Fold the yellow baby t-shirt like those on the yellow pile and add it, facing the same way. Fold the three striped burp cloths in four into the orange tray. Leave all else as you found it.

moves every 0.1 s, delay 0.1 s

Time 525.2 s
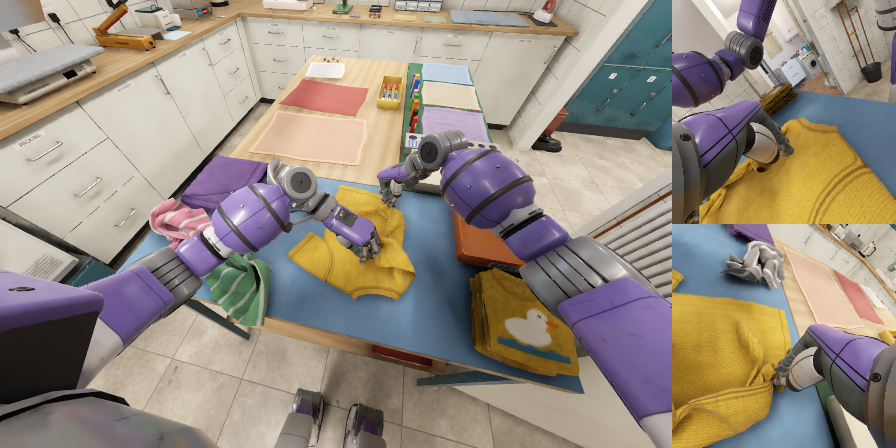C553 R536620358509599489438514578000t517539625i522553626m504545624r487547621e578570278 L515619312531594485416534542000t512451622i522453624m503447627r488449622e428589284

R500500500 Li500497501m500502499
Lt502502500i500499501
Ri496472486 Lt502501500
R500500501t502529486i497483492m501500498r499507501 L499496500500499501500t501508501i501494502m500496500r500494500
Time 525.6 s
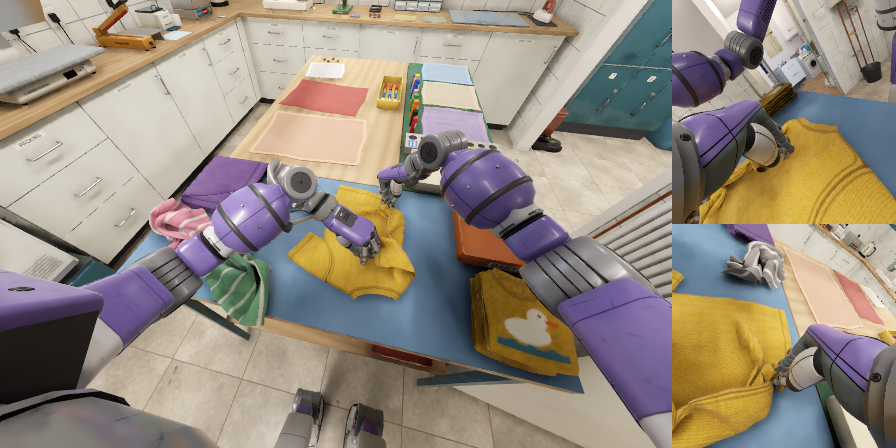C553 R536620358509599489438514578000t517539625i522553626m504545624r487547621e577570278 L515619312530594485416534542000t512454622i522451625m503447627r488449622e428589284

R500499503t499502497i499504499m500512500r499514501 L498492500500497502500t501520502i501482503m499486501r500489500
R500499503t497481500i498518500m500523501r499523502 L496489501501496502500t501527501i501476502m499476502r500479500
R500499503t498477500i495522499m500527501r500522500 L495489501501496502500i501480501m500483500
R500499503t499477501i497520499m501520501r501513499 L493489502501496503500t501512500i499486499m501490498r500487500
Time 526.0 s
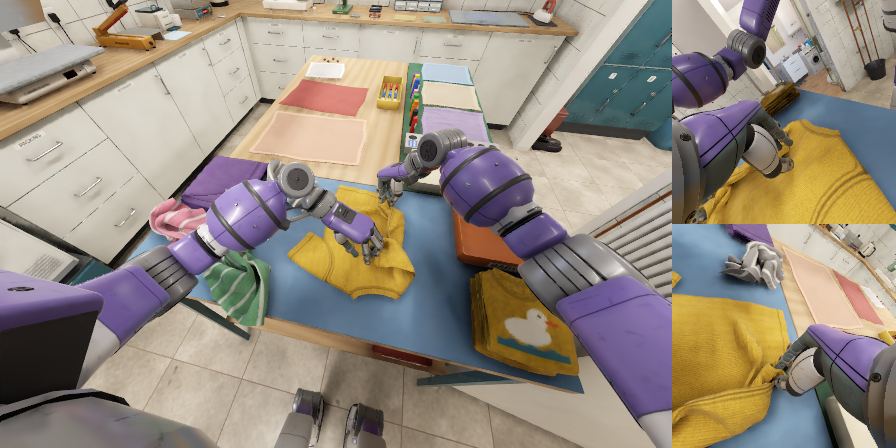C553 R536620359509599489438514578015t515532624i523562626m504561625r486565623e577570278 L514615312529595487413531539028t513475623i523434628m502429628r487433622e426588284

R500499503t500492499i499509499m500509500r501506499 L491488503501496503500t501504501i499494498m501498498
R500500503t500499500i499502500 L489489503501497502500
R500499503i500499500m500499500 L487490503501497502500i499500498
R501493503501500501500 L486491503501496503500t501499500
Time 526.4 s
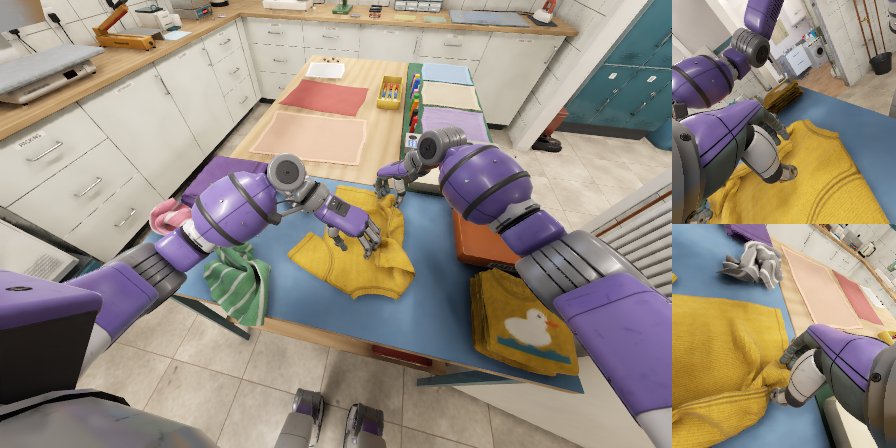C553 R536619360509599489438514578042t515518624i521575625m504575625r487574622e576569279 L509611314526596490410528535042t513482624i522425626m503425626r487425622e422586284

R503487503502500502500 L485491504501496503500i499500499m501501499
R507484503503500502500 L485492504500496502500t501499500
R510483502503500502500 L484493504500496502500
R514482500503500502500e515493496 L485494503501496503500
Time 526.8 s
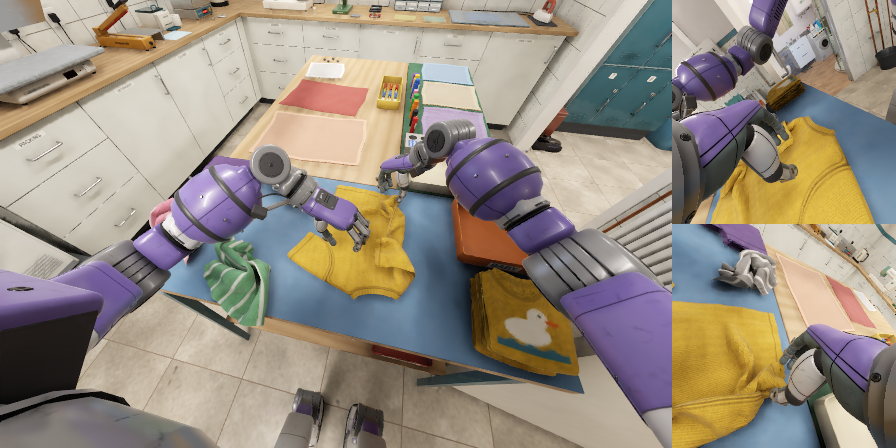C553 R539613361506600493438509578040t515519625i521575625m504574625r487574622e579568279 L502607315522597492407523528041t514481624i521425625m504426625r487425622e416582283

R517483498502500502500 L485494503501496503500
R520486497502500502500 L485495504501496502500
R521489496503500503500 L486496504501497502500
R522491495503500503500 L487496503501496503500
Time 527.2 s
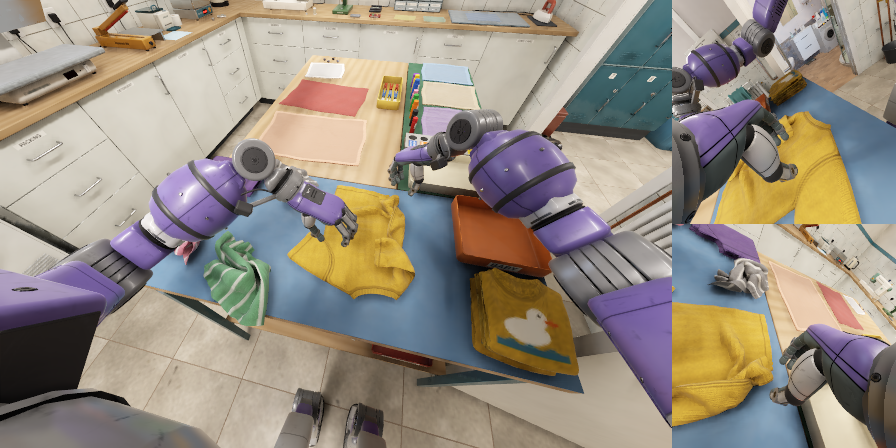C553 R545607361504600496438505578040t515519625i521575625m504574625r487574622e584566277 L496605317519598495405520524040t514481624i521425625m504426625r487425622e412580282

R520492494502500502500 L488497503501496503500
R517494495502500501500 L489498503
R514495496501500501500 L491498502
R509498498 L494499502
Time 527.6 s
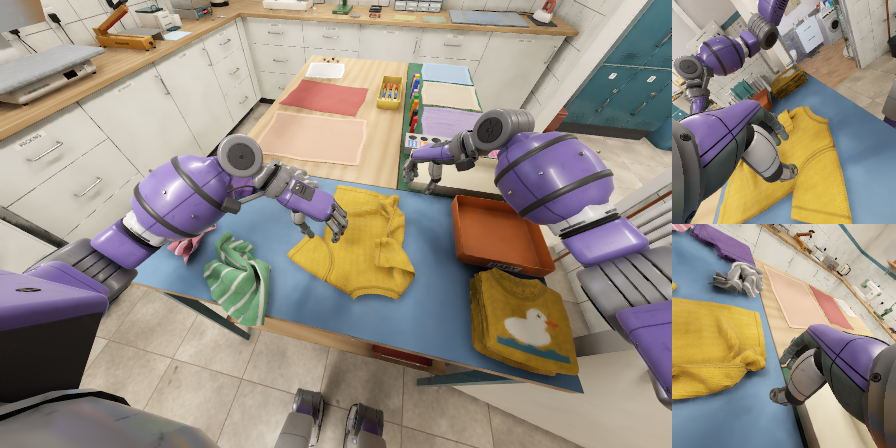C553 R554604359501600500438500578040t515519625i521575625m504574625r487574622e590566272 L491604318517599497404517520040t514481624i521425625m504426625r487425622e408578281

L498499501
hold
hold
R493501502500497500500 L507501496500499501500
R486501504500494500500 L515501492500497503500
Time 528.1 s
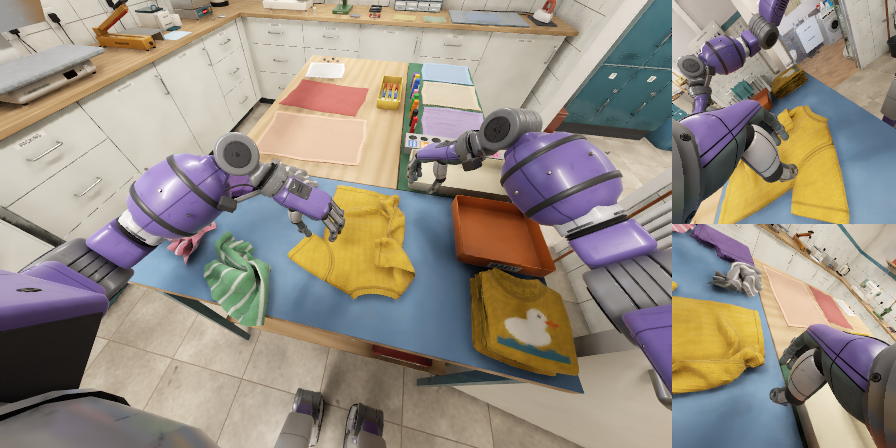C553 R555604359500600500438500578040t515519625i521575625m504574625r487574622e591566272 L490603318516599497403517520040t514481624i521425625m504426625r487425622e407578281

R481501506500492500500 L520502490500497503500
R478502507500491500500 L522503489500497503500
R475503508500492500500 L523504488501497503500
R474504508500492500500 L525504486501496503500
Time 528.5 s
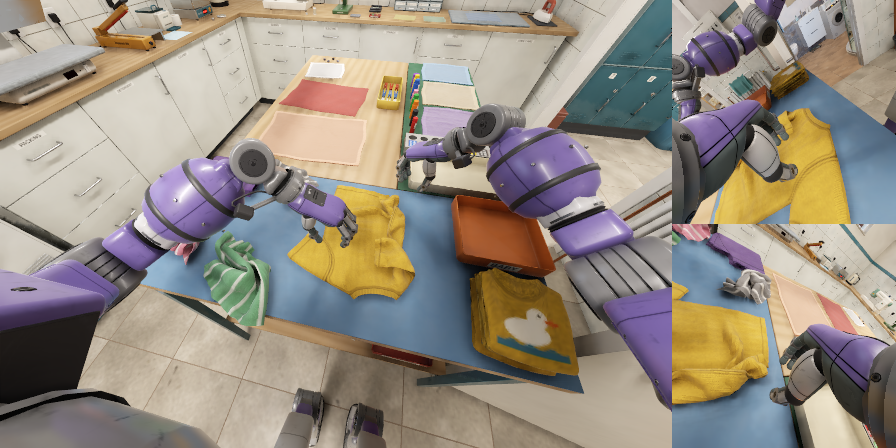C553 R548604361500600500430500571040t515519625i521575625m504574625r487574622e586565275 L498604315513599497402513516040t514481624i521425625m504426625r487425622e411580282

R473505508501492500500 L527505486501496503500
R472507509501492500500 L528507485500497503500
R473510509500492500500 L527509485500497503500
R474512508500492500500 L526511486501497503500
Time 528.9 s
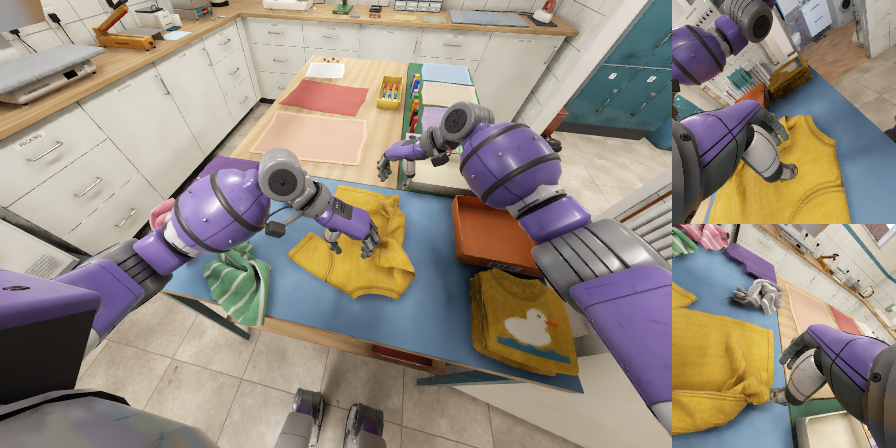C553 R535607365500600500421500561040t515519625i521575625m504574625r487574622e575564283 L510607308507600498401507511040t514481624i521425625m504426625r487425622e421585285

R476514507500492500500 L525513487501497503500
R479516507500492500500 L522515488500497503500
R483519506500492500500 L518518490500496503500
R487520504501492500500 L515519492501497503500
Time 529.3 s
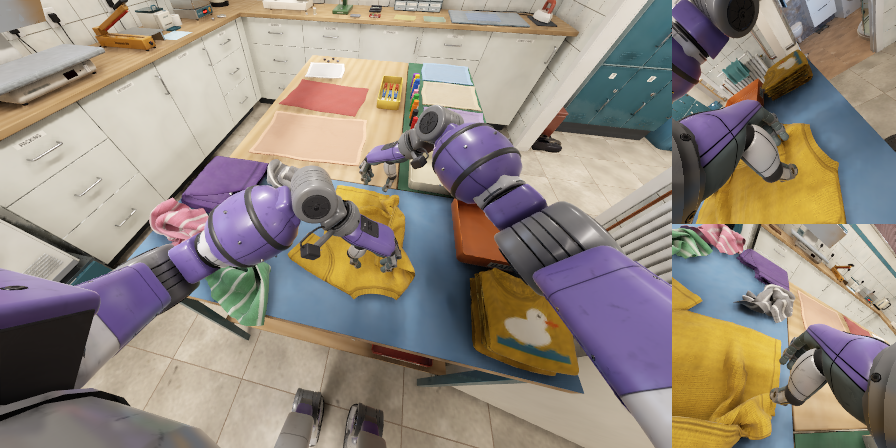C553 R525613368500600499414500551040t515519625i521575625m504574625r487574622e563562288 L520613303502600499400502506040t514481624i521425625m504426625r487425622e430589284

R492519502501494500500 L510519495501498502500
R496517501 L506518497500499501500
R498515501 L502515498
R499512500 L500512499
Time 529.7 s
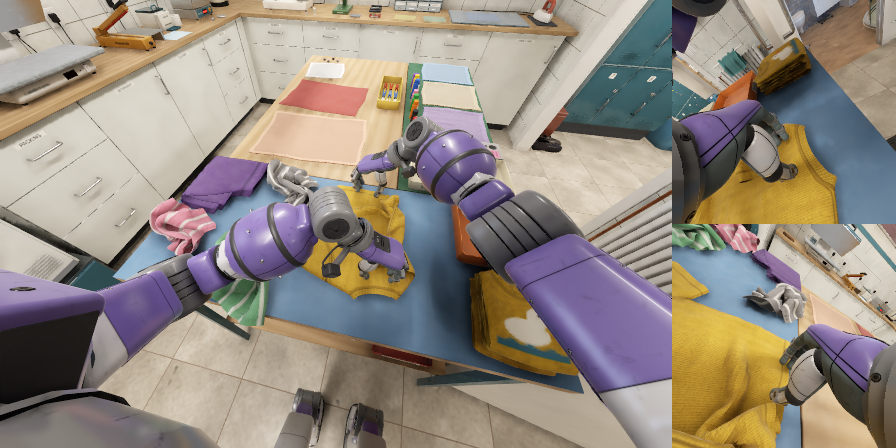C553 R522621369500600500411500545040t515519625i521575625m504574625r487574622e556561289 L524621301499600500400499503040t514481624i521425625m504426625r487425622e432592282

R500507500
L500502500
Rt500501500 L497502499500501500500
L494502497500503500500i500501501
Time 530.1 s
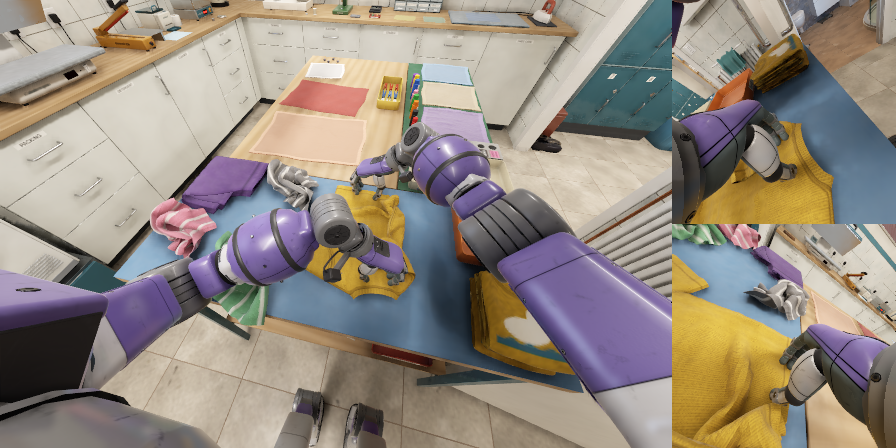C553 R522623369500600501411500545041t515519625i521575625m504574625r487574622e555561290 L524623301500600500400500504040t514481624i521425625m504426625r487425622e432592281

Rm500501501 L492501496500504500500t501500501
Ri500500501 L491501497500505501500
L492502497499504501500
Rt500502500 L492502497499504501500t501501500
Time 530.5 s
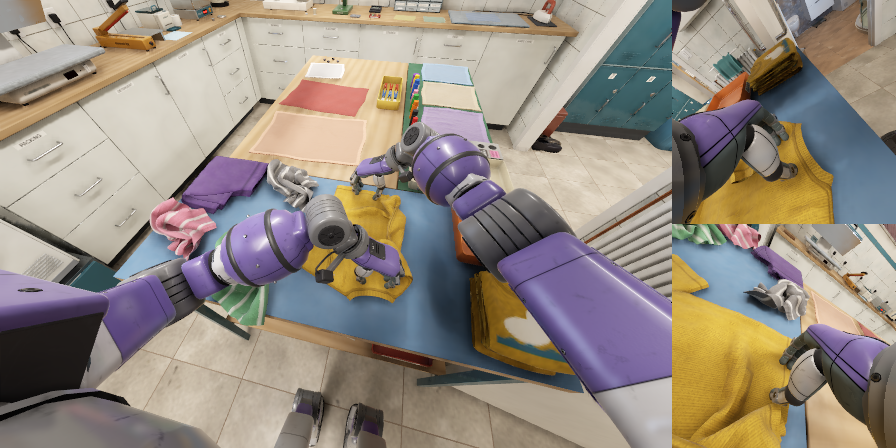C553 R522623369500600501411500545040t515518625i521574625m504574625r487574622e555561290 L521623299500600500400500509040t515480625i521425626m504426625r487425622e429591281

L491502496500504500500t501502500
L491502496500505500500
L492502496500505501500t501502500
Rm499502501 L492502497500504501500i500501499
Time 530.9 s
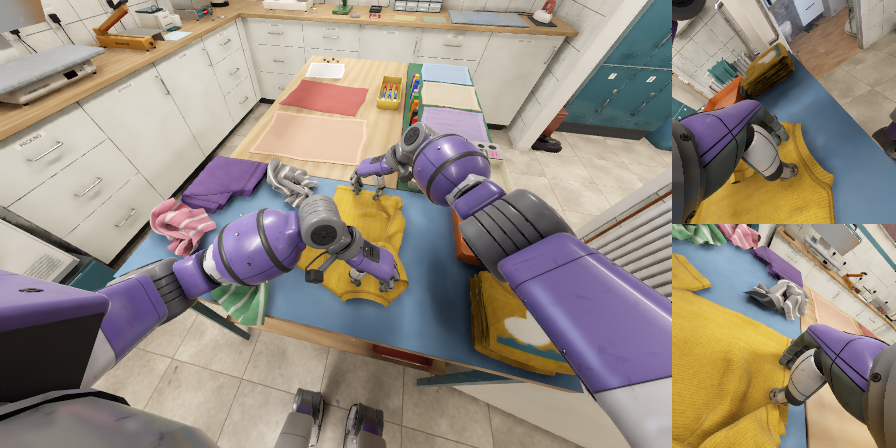C553 R522623369500600501411500545040t515519625i521574626m504574625r487574622e555561290 L518623297500600500401500515040t515480625i521426626m504426625r487425622e426590281

Rt500502499 L491502497500504501500
Ri500501499 L491502496499504501500
Rm500502500 L491502496499504500500
L492502497500504500500
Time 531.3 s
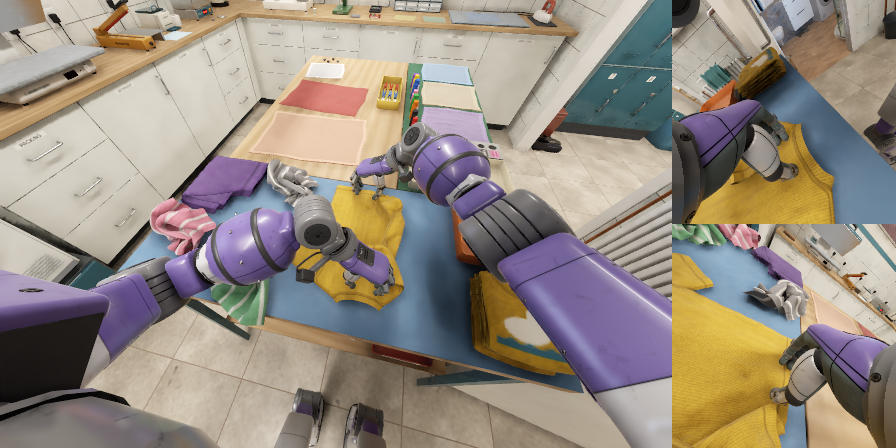C553 R522623369500600501411499545039t515520624i521574626m504574625r487574622e555561290 L515623296500600500402500520040t515481625i521426625m504426625r487425622e424589281

R501503500499500499500
Lt501502500
Ri500501501r500499500 Lm500500501
Rt500504500i500499500m500499500r500496500
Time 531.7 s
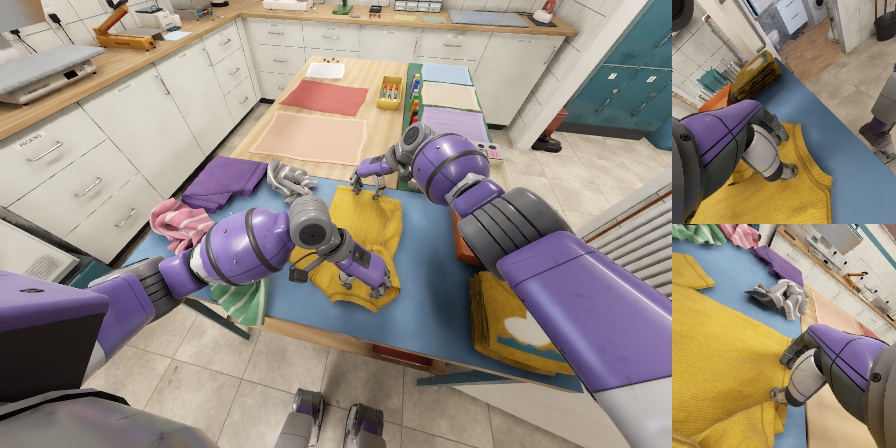C553 R522623369500600500411500545039t515520624i521574625m504574625r487574622e555561290 L513623295500600500403500524040t515481624i521426625m504426625r487425622e422589281

Rt500508499i500496500m500498500 Li500500501
Rr500496500
Rt500504500m500498500 Lm500499500
Rr500497500 L499502499t501500500
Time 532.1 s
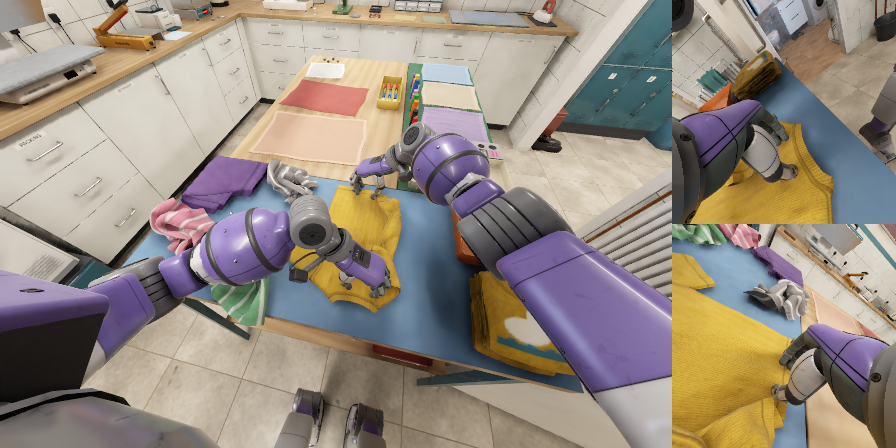C553 R522623369500600500411500545032t516526623i521572625m504573625r487570622e555561290 L513623295500600500403500524041t515482624i521426626m504426626r487425622e422589281

R502502499500500500500t500501500i500498500m500498500 L499501499
R503495499501500503500t500506499i500495499m500497500r500498500 L498497500499501501500i500499500
R504488498502500505500t500505499i500496499r500498500 L498492501
R506481498503500507500t500502500i500498500 L499488503500501500500t500499500
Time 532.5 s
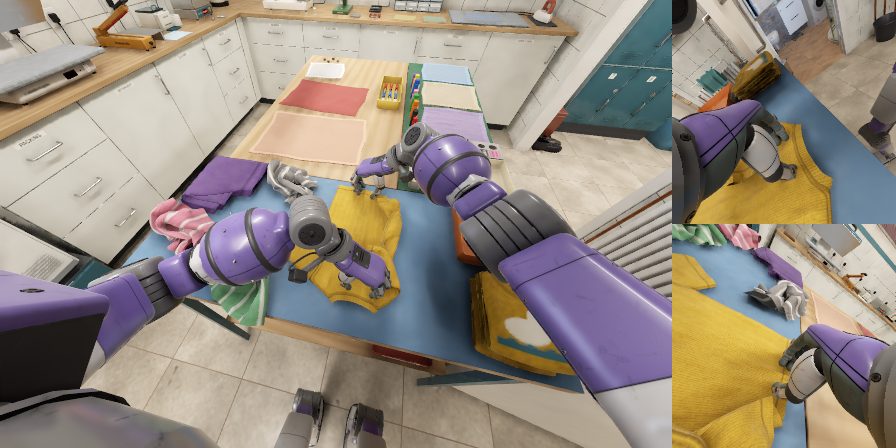C553 R522622369497600501411497545024t516530623i521568624m504570625r487567622e559563288 L513622295500600500403500524041t516482624i521426626m504425625r487425622e422588281

R510479496504500507500t499492502i500504501m500502501r500505500 L499486505t499499500
R515481493503500507500e530508488 L498486507500501500500
R520483492503500507500e529507487 L498486510500502500500
R524488491503500507500t500497500 L498487513
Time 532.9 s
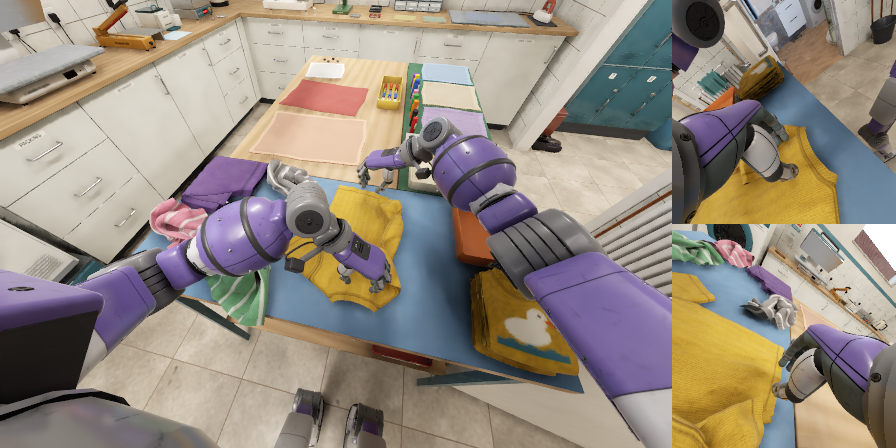C553 R526614367489599506411487544030t515525624i521570625m504571625r487570622e567566285 L512617297500600500403500525041t515481624i521425626m504425625r487425622e422586283

R526492490503500507500 L498489515500501500500
R528498489503500507500 L498492515500501500500
R528500490503500507500 L498493516500501500500
R526502490503500507500 L498495516500501500500
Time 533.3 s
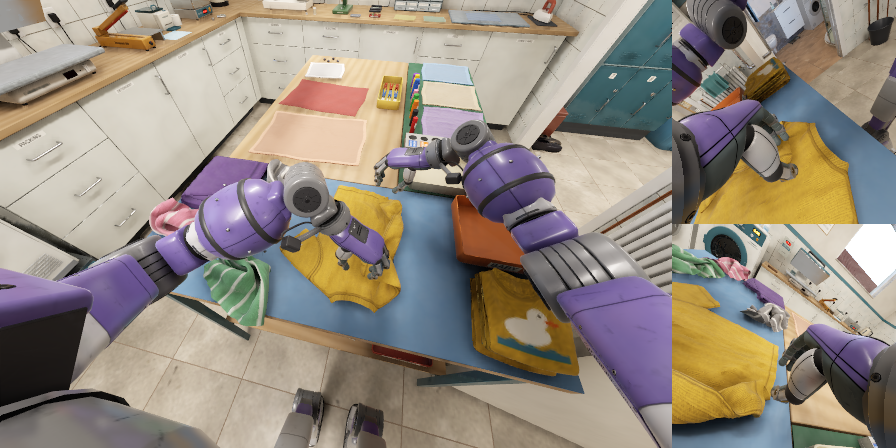C553 R536610363479597511413476544034t515522624i521571625m504571625r487572622e578570278 L511612302500600500404500527041t515481624i521425626m504425625r487425622e423584287

R524503491503500506500 L498496515500501500500
R520504493502500504500 L499497513
R516503494501500503500 L499498510
R509502496 L499499506
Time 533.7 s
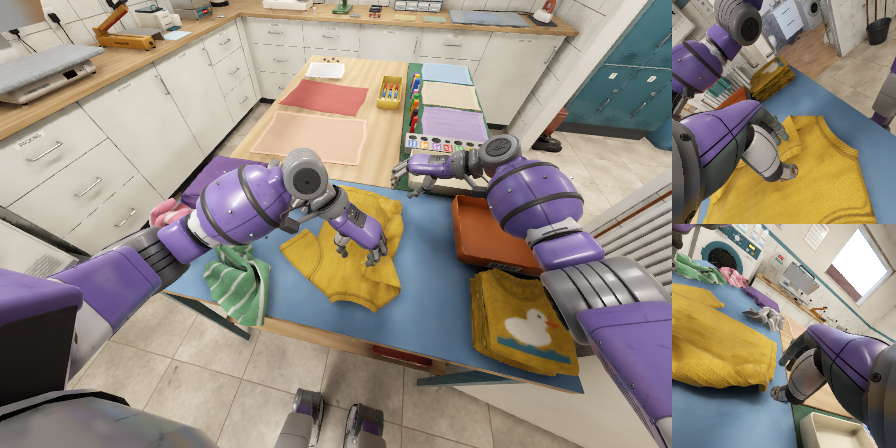C553 R547611360470594515416467542034t515522624i521571625m504571625r487572622e584573272 L511610309500600500404500529041t515481624i521425626m504425625r487425622e424581290

hold
hold
hold
R499502500500500499500 L503501498500494500500
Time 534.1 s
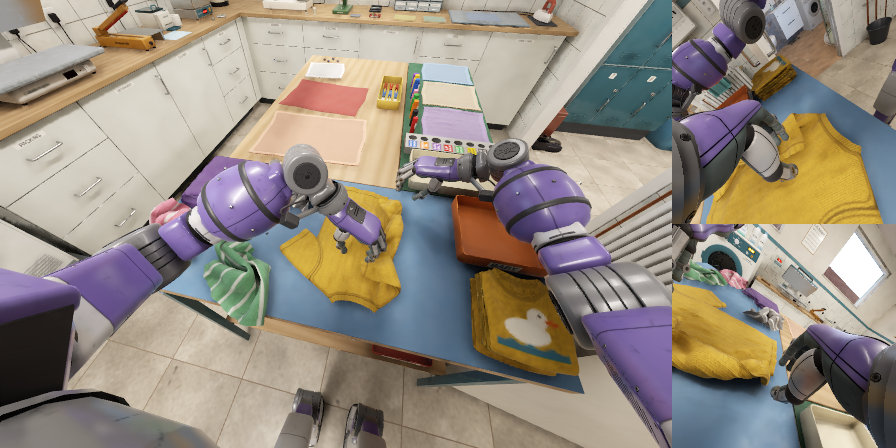C553 R548611359469594515416466542034t515522624i521571625m504571625r487572622e584573271 L510609310500600500404500529041t515481624i521425626m504425625r487425622e424581290

R499504499499501498500 L505502497500487500500
R499506498499501498500 L507502496500484499500
R499506497499501498500 L508503495500483498500
R499506497 L509504495500483499500
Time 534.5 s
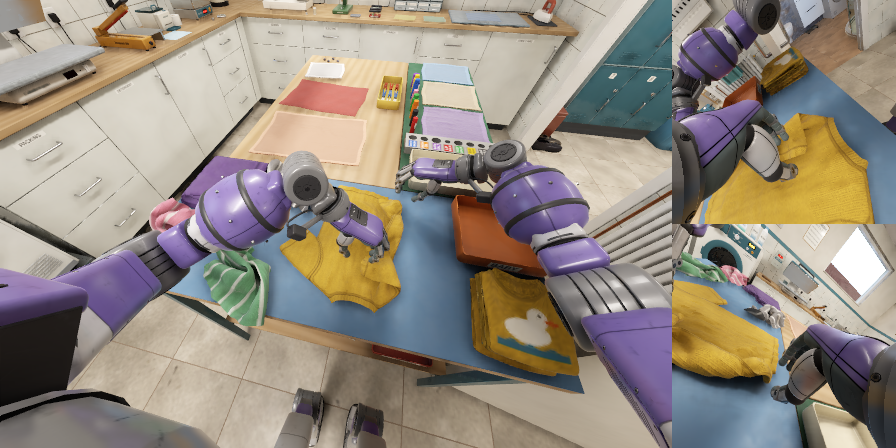C553 R548613358472595515416469544034t515522624i521571625m504571625r487572622e584574271 L513610309501600500400501507041t515481624i521425626m504425625r487425622e424584287

R499506498499501499500 L508505495500484499500
R499508498499501498500 L508507495500484499500
R498508497499501498500 L507509495501484499500
R498507497499501498500 L506511496501484499500
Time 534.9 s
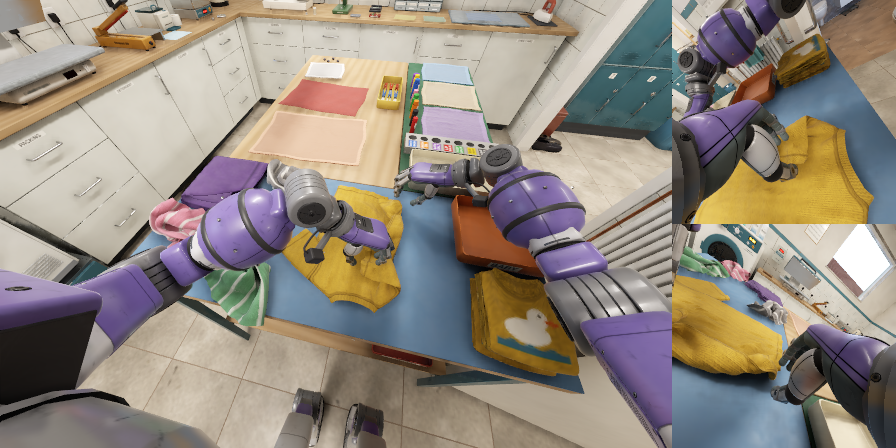C553 R548616357474596514416471545034t515522624i521571625m504571625r487572622e584575270 L516613307502600500401502487041t515481624i521425626m504425625r487425622e424587284

R498507498499501498500 L505511496500484499500
R497507499 L504511497500484499500
R496507499499501499500 L503512498501484499500
R496506499499501498500 L502511499501483499500
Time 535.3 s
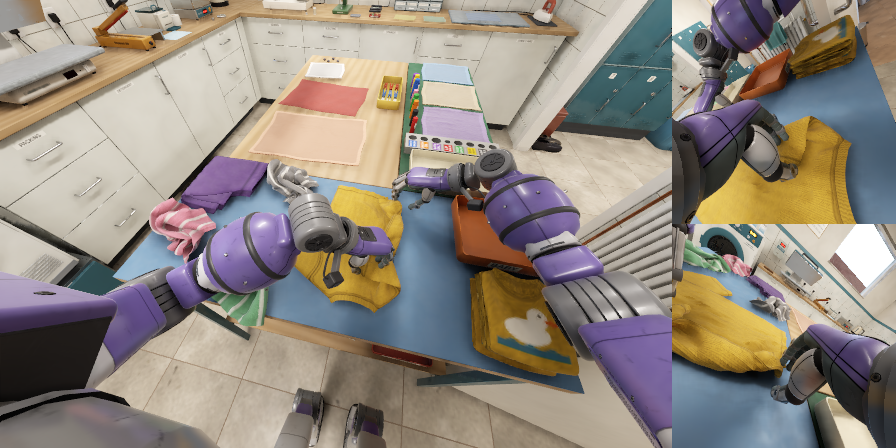C553 R546619356477596513416474547034t515522624i521571625m504571625r487572622e584576269 L518618306503600502408504461041t515481624i521425626m504425625r487425622e427594276

R496506499499501498500 L501510499500484499500
R497505500 L500509499500489500500
R497504500 L500508499500495500500
L500505500500498500500
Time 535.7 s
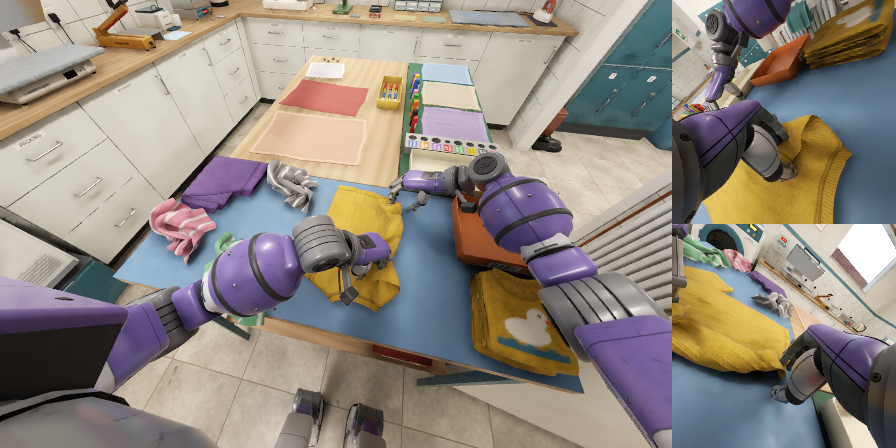C553 R545621356479597512416476548034t515522624i521571625m504571625r487572622e583577269 L519621305504600502416505446041t515481624i521425626m504425625r487425622e428597271

hold
hold
Rt500503500i500498500m500497500r500497500 Lt500497500i500504500m500503500r500504500
Rt500505500i500496500m500495500r500494500 Lt500495500i500506500m500505500r500506500
Rt500505500i500496500m500494500 Li500506500m500505500
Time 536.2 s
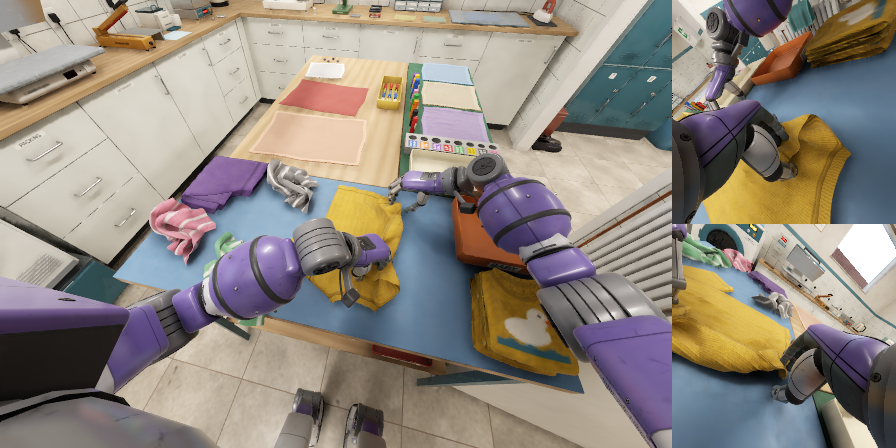C553 R545621356479597512416476548030t515524624i521570625m504569626r487569622e583577269 L519622305504600502416505445036t515478624i521428626m504428625r487428622e428597270

Rt500504500i500496500m500494500r500494500 L500501500t500496500i500507500m500505500r500506500
Rt500504500i500496500m500494500r500494500 Lt500496500i500507500m500505500r500506500
Rt500504500i500496500m500494500r500494500 Lt500496500i500507500m500505500r500506500
Rt500504500i500496500m500494500r500494500 Lt500496500i500507500m500506500r500506500
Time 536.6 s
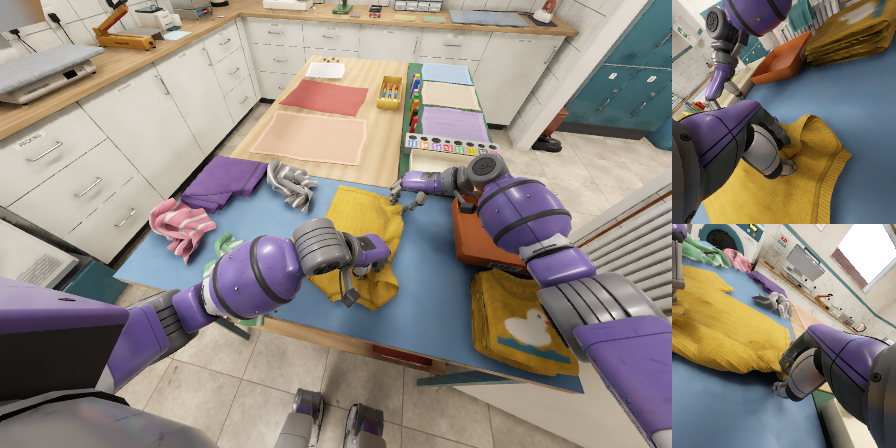C553 R545621356479597512416476548018t515530624i521565625m504561626r487562622e583577269 L519622305504600502416505445025t515474624i521436626m504434626r487435622e428597270

Rt500504500i500496500m500494500r500494500 Lt500496500i500507500m500506500r500506500
Rt500504500i500496500m500494500r500494500 Lt500495500i500508499m500506500r500506500
Rt500504500i500495500m500494499r500494500 Lt500495500i500508499m500506500r500506499
Rt500504500i500495500m500494499r500494500 Lt500495500i500507500m500506500r500506499
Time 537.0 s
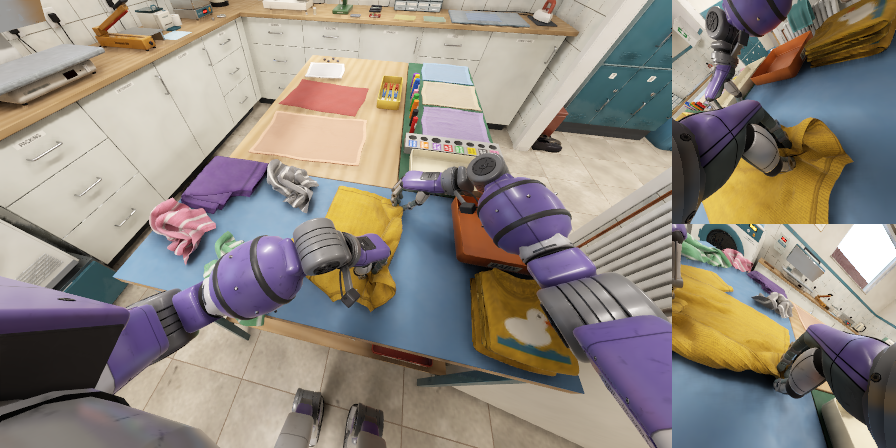C553 R545621356479597512416476548007t515534624i521560625m504554626r487554622e583577269 L519622305504600502416505445012t515469625i521444626m504441626r487442622e428597270

Rt500504500i500495500m500494500r500494500 Lt500495500i500506500m500506500r500506500
Rt500505500i500495500r500494499 Lt500494500i500507499m500506500r500505500
Rt500505500i500495500m500496500 Lt500494500i500506498m500506499r500505500
Rt500505500i500495500 Lt500493499m500507499r500505500
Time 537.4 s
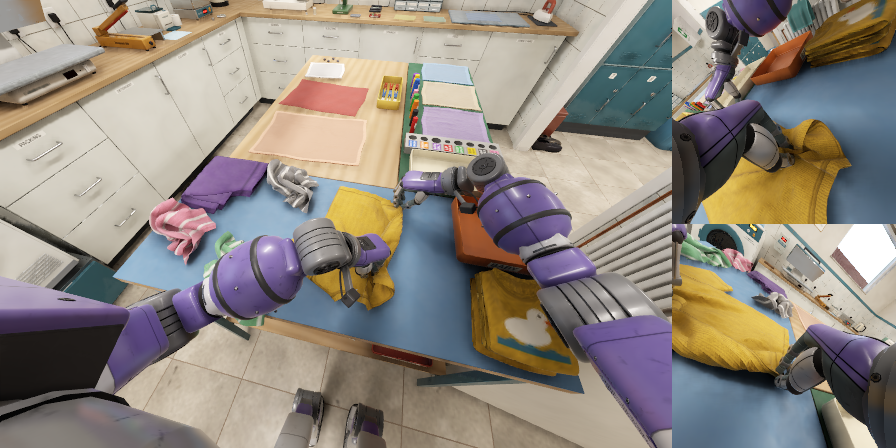C553 R545621356479597512416476548000t515539625i521554626m504548626r487547621e583577269 L519622305504600502416505445002t515465625i521450626m504447626r487449622e428597270

Rt500506500i500494499 Lt500491499m500507499r500504500
Rt500507499i500493498 Lt500492498m500502499
Rt500508499 Lt501485495i499508497m501504497
Rt500509497m500497499 Lt502478492i498513495m501506496
